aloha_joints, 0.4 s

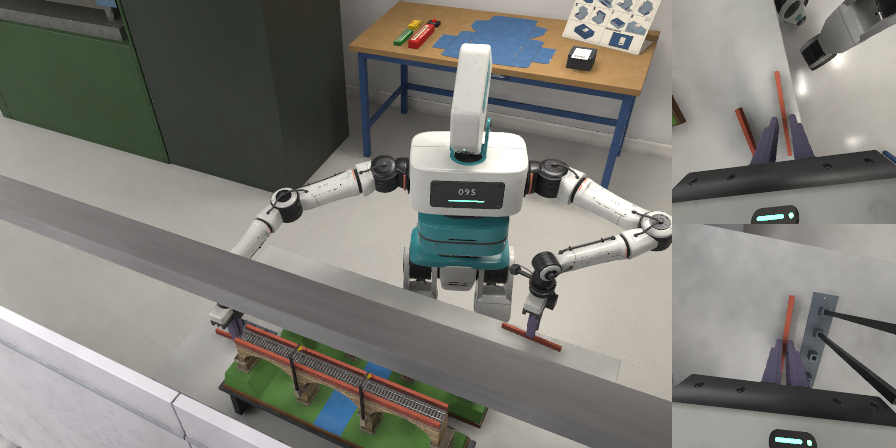R joints 68 70 -77 47 -89 79 85, 425 -664 23, 0 0 -100, -95 33 0, 8. L joints 83 56 -99 129 77 -81 -41, 334 208 45, 0 0 -100, -90 44 0, 21. Torso joints 358. Base. Camera 1521 -84 1444, -75 -16 -64, -15 99 -8
[1.447, 0.981, -1.735, 2.258, 1.349, -1.409, -0.721, 0.16, 1.181, 1.227, -1.351, 0.821, -1.562, 1.379, 1.482, 0.06, 0.358, 0.000, 0.000, 0.000]

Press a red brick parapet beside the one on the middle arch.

[1.447, 0.983, -1.736, 2.259, 1.349, -1.408, -0.722, 0.16, 1.221, 1.255, -1.344, 0.902, -1.587, 1.425, 1.539, 0.00, 0.358, 0.000, 0.000, 0.000]
